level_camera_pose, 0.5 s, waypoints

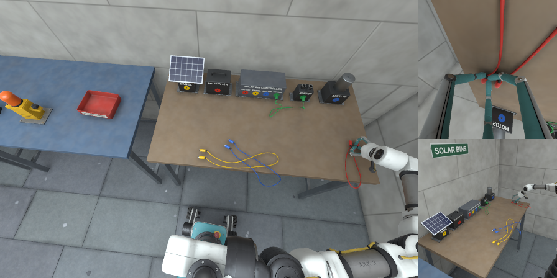R 796 937 391, 31 81 50, -85 0 53, 7, tips 0 -11 198, 3 6 197, -9 9 198. Base. Camera 947, 0 91 42, 100 1 0
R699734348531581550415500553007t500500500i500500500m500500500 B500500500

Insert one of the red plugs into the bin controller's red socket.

R698728348531581550415500553000t500513496i490490495m513489494
